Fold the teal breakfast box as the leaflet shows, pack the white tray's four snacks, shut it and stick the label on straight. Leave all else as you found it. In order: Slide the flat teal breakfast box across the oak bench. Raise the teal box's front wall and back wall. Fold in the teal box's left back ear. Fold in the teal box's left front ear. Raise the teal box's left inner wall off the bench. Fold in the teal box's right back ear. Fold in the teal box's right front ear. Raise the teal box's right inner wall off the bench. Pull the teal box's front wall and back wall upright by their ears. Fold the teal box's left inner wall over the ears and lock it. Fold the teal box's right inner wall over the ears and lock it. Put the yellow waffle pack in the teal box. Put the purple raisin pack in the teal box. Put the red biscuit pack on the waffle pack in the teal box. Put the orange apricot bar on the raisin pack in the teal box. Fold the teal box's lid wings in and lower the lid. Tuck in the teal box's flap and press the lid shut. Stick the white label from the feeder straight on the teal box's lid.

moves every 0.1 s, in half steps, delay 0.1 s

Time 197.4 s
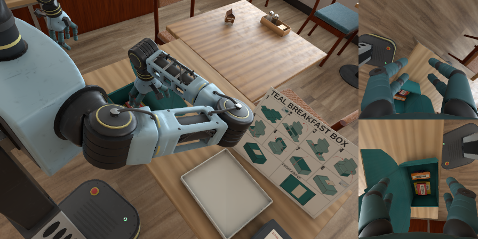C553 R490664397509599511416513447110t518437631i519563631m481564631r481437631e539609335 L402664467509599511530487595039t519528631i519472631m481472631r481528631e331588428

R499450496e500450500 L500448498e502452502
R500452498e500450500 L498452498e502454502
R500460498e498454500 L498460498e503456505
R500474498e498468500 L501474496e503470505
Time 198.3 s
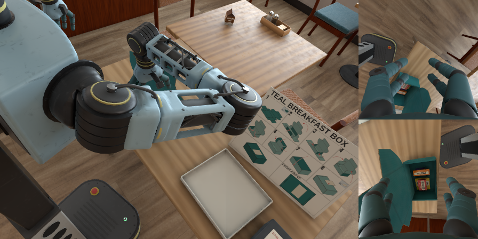C553 R490653397509599511416513447110t518437631i519563631m481564631r481437631e538598335 L402654467509599511530487595039t519528631i519472631m481472631r481528631e331577428

R501498496 B498484477
B495470459
L510492489502500502500 B493461446
B493459443
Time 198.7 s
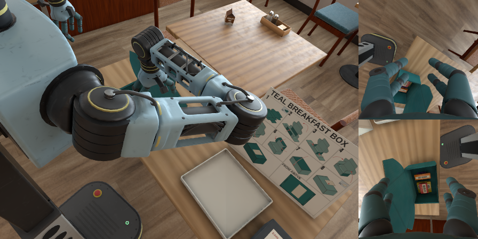C553 R496653389510599510413514452110t518437631i519563631m481564631r481437631e543598323 L412654464510599510535487593039t519528631i519472631m481472631r481528631e341577429

B494464450
B496475466
B498490485
hold
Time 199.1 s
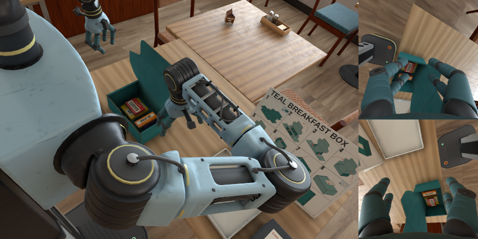C553 R516653363510599510407513465110t518437631i519563631m481564631r481437631e550598295 L444652449510599510548487587039t519528631i519472631m481472631r481528631e365577428

hold
hold
hold
hold
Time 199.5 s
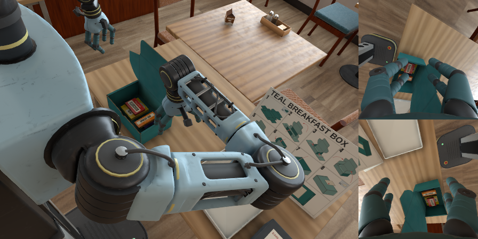C553 R514653366511599509407513466110t518437631i519563631m481564631r481437631e549598295 L441654452511599509548487587039t519528631i519472631m481472631r481528631e365577428

hold
hold
hold
hold
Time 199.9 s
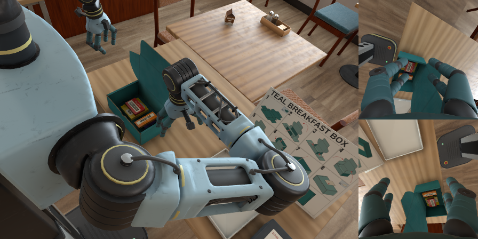C553 R515653364510599509407513466110t518437631i519563631m481564631r481437631e550598294 L443653450510599509549487586039t519528631i519472631m481472631r481528631e365577428

hold
hold
R502500498i500499500m500498500r500501500 L503498496i500502500m500501500
R506500513500494502500t500511500i500488500m500487500r500512500 L511500506498506500500t500498500i500504499m500503500r500497500
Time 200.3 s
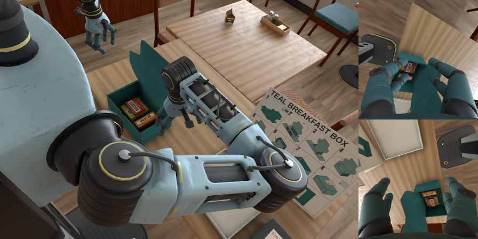C553 R515653364511599509407513466110t518437631i519563631m481563631r481437631e550598295 L443653451510599509549487586039t519528631i519472631m481472631r481528631e365577428

R513504536499488506500 L525502522494512501500t500494499i500511497m500510498r500490498
R527506572498476512500t500511500i500489500m500488500r500511500 L549506543490524503500t500498500i500504499m500504500r500497500
R539510602498466518500t500510500i500489500m500489500r500510500 L571508560485534504500t500493499i500509498m500510498r500490498
R548512622499458520500t500510500i500489500m500488500r500511500 L585512570481540506500t500502501i500495501m500496501r500503501
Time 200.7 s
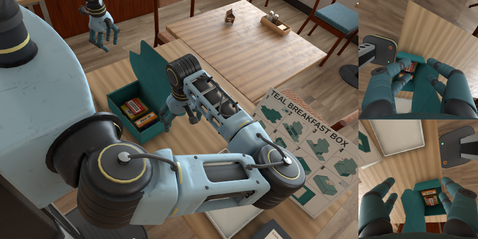C553 R517654370507599509409510460089t518447632i519552631m481552631r481447631e549598298 L446654454510599505554490584029t519524630i519479630m481478630r481523630e369583430

R550512626499458520500t500510500i500489500m500488500r500511500 L590512569481540506500
R540510604502464516500t500510500i500489500m500488500r500511500 L575508555485534504500
R527506572502474512500t500510500i500489500m500488500r500511500 L554504536490526503500
R513502536503484506500t500511500i500488500m500488500r500511500 L530500516496516501500
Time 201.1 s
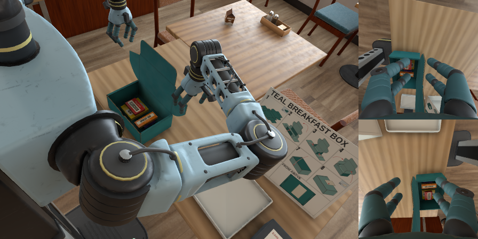C553 R524656391493600507420498440065t518459632i519540631m481539631r481459631e544599312 L460656466507599491571501570034t519525631i519476630m481475631r481524631e387600436

R504498513t500511500i500489500m500494500r500511500
Rt500505500i500495500m500495500r500505500
Rt500505500i500495500m500496500r500506500
Rt500504499i500495499m500494499r500505499
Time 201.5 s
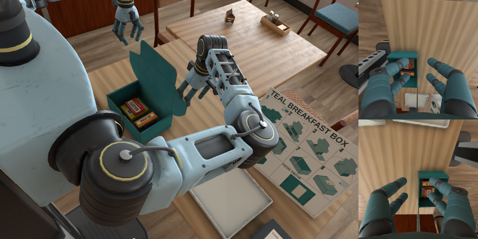C553 R526656396489599507425497434042t518471632i519529632m481530631r481470632e542599316 L464656468505599489576503565035t519526631i519474631m481474631r481525631e394603437

Rt500508498i500489498m500489498r500510498
Rt500501500i500499500m500499500r500502500
R496502499t500499500 L501500494
R491508505 L506506487
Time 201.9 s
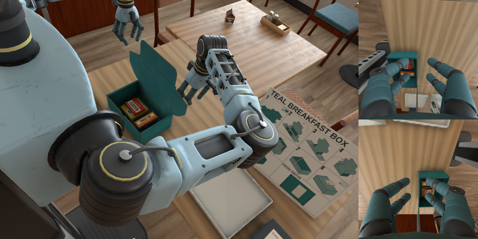C553 R526657396490599507425497434029t518477631i519522630m481522630r481477631e542599316 L464656469506599489576503565035t519526631i519474631m481474631r481525631e394603437

R482522514500502500500r500498500 L513520478500498500500
R477538523i500501500 L520538470
R474552525 L522552469
R477560521 L518560472
